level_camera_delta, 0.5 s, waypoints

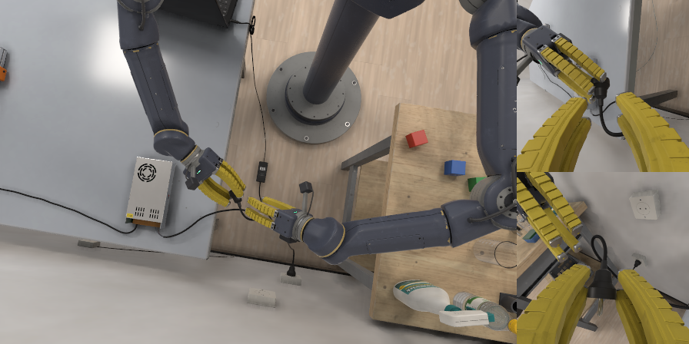R -70 950 32, 67 40 -62, -73 54 -42, 32. L -9 912 7, -71 62 34, 67 74 4, 34. Camera 1122, 0 99 11, 100 0 0

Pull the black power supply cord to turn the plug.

R510498504500492496468 L500500500500500500499
